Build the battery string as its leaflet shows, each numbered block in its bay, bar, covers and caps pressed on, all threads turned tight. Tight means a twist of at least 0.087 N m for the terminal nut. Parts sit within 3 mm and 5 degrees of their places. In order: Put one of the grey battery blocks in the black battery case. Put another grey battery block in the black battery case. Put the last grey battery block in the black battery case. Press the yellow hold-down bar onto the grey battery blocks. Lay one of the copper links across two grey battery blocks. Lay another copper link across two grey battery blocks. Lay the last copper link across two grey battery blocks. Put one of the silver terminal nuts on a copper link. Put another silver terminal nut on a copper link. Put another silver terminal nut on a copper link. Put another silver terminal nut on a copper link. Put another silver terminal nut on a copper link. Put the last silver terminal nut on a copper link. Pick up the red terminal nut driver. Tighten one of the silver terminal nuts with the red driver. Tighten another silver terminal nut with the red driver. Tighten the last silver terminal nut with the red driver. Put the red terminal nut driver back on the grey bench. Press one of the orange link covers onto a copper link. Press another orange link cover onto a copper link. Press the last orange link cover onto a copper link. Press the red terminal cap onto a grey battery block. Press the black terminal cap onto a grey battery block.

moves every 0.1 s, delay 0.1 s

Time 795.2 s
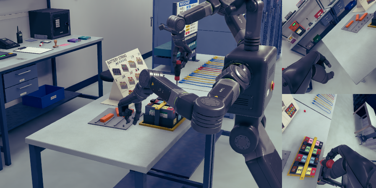C518 R547617729478595479569531566026t515527624i523567625m506568625r490543556l478542551e608542753 L491644609500600500581500441006t516468624i516438626m506457574r490460566l478461559e552606529

R501500501500500500500t501509498i500496499m500494498
hold
hold
R500499501499497500500t501508498i499497499m500495498
R500499502499495501500t500503500i500499500m500498500
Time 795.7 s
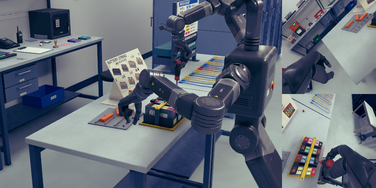C518 R547617729478595479569530566026t515527625i524567625m507568625r490543556l478542551e608542753 L491644609500600500581500441006t516468624i516438626m506457574r490460566l478461559e552606529

R500500502500490501500t500499500i500501500m500501500
R500500501500483500500t500499500i500501500
R499500501500467500500t500499500i500502500m500502500e506504507
R497500502500451500500t500498500i500503500m500503500
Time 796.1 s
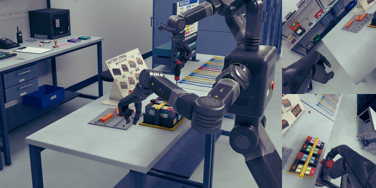C518 R547617730481595476558531575029t515525625i524568625m507569625r490543556l478542551e609543755 L491644609500600500581500441006t516468624i516438626m506457574r490460566l478461559e552606529

R497499502500442500500t500494500i500505500m500505500r500499501l500500501
R497499501500441500500m500505500r500498504l501498503e514514520
R497499500500441501500t500497499r500499503l500499503
R498500498500441501500m500499500r500499506l501498505e514517519
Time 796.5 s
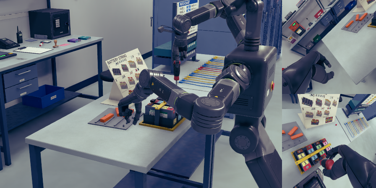C518 R546617730504595469489531594038t515520625i524572625m507574625r490542557l478541552e613548762 L491644609500600500581500441006t516468624i516438626m506457574r490460566l478461559e552606529

R498500497500441500500t500501500l500499503
R499499497500441500500l500500503
R500499498500440501500r500500502l500500502e509523517
R501500498500441501500r500500502
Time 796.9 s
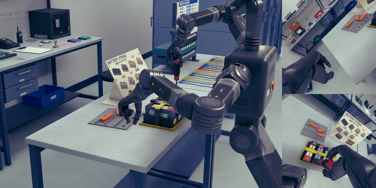C518 R546617729526595482422531553038t515520624i524573625m507573625r490541563l478539557e618556770 L491644609500600500581500441006t516468624i516438626m506457574r490460566l478461559e552606529

R501499498500442500500r500500502
R502500498500442500500l501500501e496520509
R502500498500441500500r500499501
R503500498500440501500
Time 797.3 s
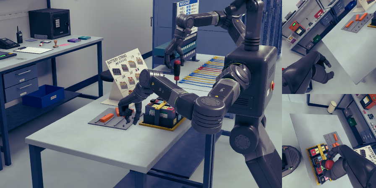C518 R546617728530595508408531476038t515520625i524573625m507573625r490541565l478539559e619565775 L491644609500600500581500441006t516468624i516438626m506457574r490460566l478461559e552606529

R504500499500441500500e486514502
R504499500500441500500e484512500
R504499500500440500500e481511498
R504500501500441500500e479510496
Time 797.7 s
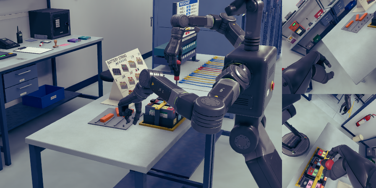C518 R547617728514595528459531415038t515520625i524573625m507573625r490540566l479539559e613572776 L491644609500600500581500441006t516468624i516438626m506457574r490460566l478461559e552606529

R504500501500441500500e479506494
R504499502500441500500e479506493
R504499503500441500500e480506493
R503500504500441500500e481506493
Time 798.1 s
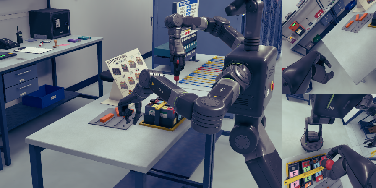C518 R547617728487595528538531413038t515520625i524573625m507573625r490540566l479539559e605575774 L491644609500600500581500441006t516468624i516438626m506457574r490460566l478461559e552606529

R502500505500440500500e486495491
R502500505501445500500e495479489
R502499503501464500500e500478491
hold
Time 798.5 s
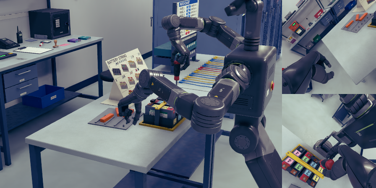C518 R547617729470595509590531471038t515520625i524573625m507573625r490540566l479539559e600573771 L491644609500600500581500441006t516468624i516438626m506457574r490460566l478461559e552606529

hold
hold
hold
R500500501500500500500
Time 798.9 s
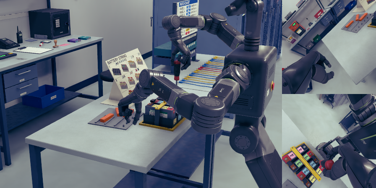C518 R548617729470595506593531481038t515520625i524573625m507573625r490540566l479539559e600570770 L491644609500600500581500441006t516468624i516438626m506457574r490460566l478461559e552606529

hold
R501499500500503500500t500506500i500494500m500494500
R501499500500508500500t500512500i500489500m500489500
R501499500500522500500t500506499i500498500m500497499
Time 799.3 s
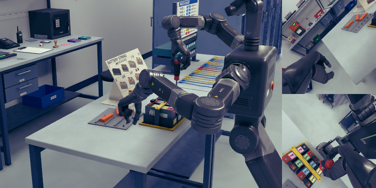C518 R547617729470595507593531480036t515521625i524572625m507572625r490540566l479539559e600570770 L491644609500600500581500441006t516468624i516438626m506457574r490460566l478461559e552606529

R501500499500541500500t501517495i499495498m499493497r500501498l500500499e509496503
R500500498499553500500t503530489i498490496m499487494r500500497l500500497
R499499498499557501500t503533487i498486495m499483493r500500497e516494505
R498499498500557501500t503533487i498484495m500480492r500500497
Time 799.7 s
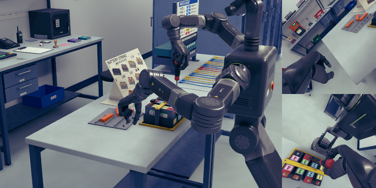C518 R548617729477595521571531437028t515526624i524567625m506571625r490540564l479540558e603569771 L491644609500600500581500441006t516468624i516438626m506457574r490460566l478461559e552606529

R498499499500558501500r500500497l501501498e520492505
R497499500500557501500r500500497l501501498
R497499501500559500500r500500497l500501498e523487502
R498499502500558500500
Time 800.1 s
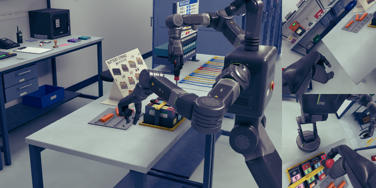C518 R547617728500595531500531405027t515527624i524566625m507571625r490540561l479540555e611566773 L491644609500600500581500441006t516468624i516438626m506457574r490460566l478461559e552606529

R498499502500558501500r500501497l500500498e521483497
R498499502501557501500
R498500503501558500500l500501498e516476490
R499500504500558500500
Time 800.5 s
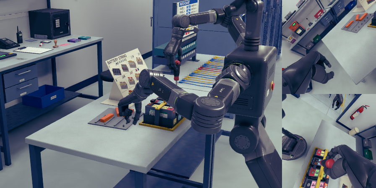C518 R546617728523595520429531437027t515527624i524566625m507571625r490541557l479541553e619560772 L491644609500600500581500441006t516468624i516438626m506457574r490460566l478461559e552606529

R500499504500557500500r499501499l500501499e509472482
R500499504500557499500
R501500505500557499500e496485488
R501500504500557499500r500502499e490501499
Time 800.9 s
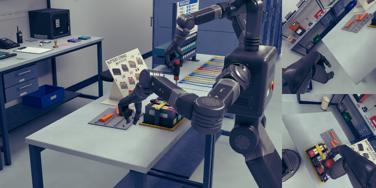C518 R546617729531595497405531509027t515527624i524566625m507571625r490542556l478542551e623549765 L491644609500600500581500441006t516468624i516438626m506457574r490460566l478461559e552606529

R502500504500557500500e485505500
R503500504500558499500e484496491
R503500503499558499500e484489485
R503500502499558499500e482492487
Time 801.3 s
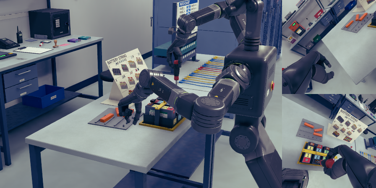C518 R546617729518595475443530576027t515527624i524566625m507571625r490543556l478542551e618548764 L491644609500600500581500441006t516468624i516438626m506457574r490460566l478461559e552606529

R504500501499558499500
R504500501499558499500
R504500501499558499500
R504500500499548500500e489491485
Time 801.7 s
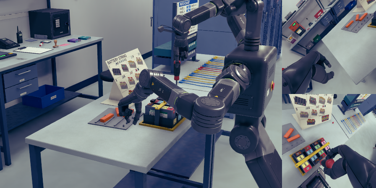C518 R547617730493595470519531593027t514527624i524566625m507571625r490543556l478542551e612544757 L491644609500600500581500441006t516468624i516438626m506457574r490460566l478461559e552606529

R502500500499526500500t507533487i497487496m498479492
hold
hold
hold
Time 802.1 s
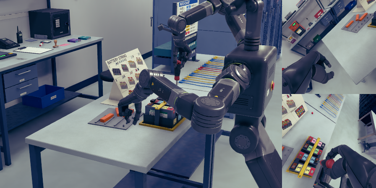C518 R547617730482595476557530577027t514527624i523566625m506571625r490543556l478542551e609542753 L491644609500600500581500441006t516468624i516438626m506457574r490460566l478461559e552606529

hold
R500500500499498500500t503519494i499492498m500488496
R500500500499495500500t500502500i500499500m500499500
R500500501500491501500t500499500i500501500m500501500
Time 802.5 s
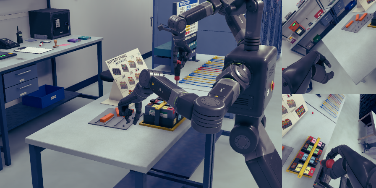C518 R547617730482595475556530577027t514527624i523566625m505571625r490543556l478542551e609542753 L491644609500600500581500441006t516468624i516438626m506457574r490460566l478461559e552606529

R500500502500484501500t500499500i500502500m500502500
R499499502499469500500t500499500i500502500m500503500
R498499502499455500500t500498500i500503500m500503500e510510514
R497500501500448500500t500495500i500505500m500504500r500499502l500499501
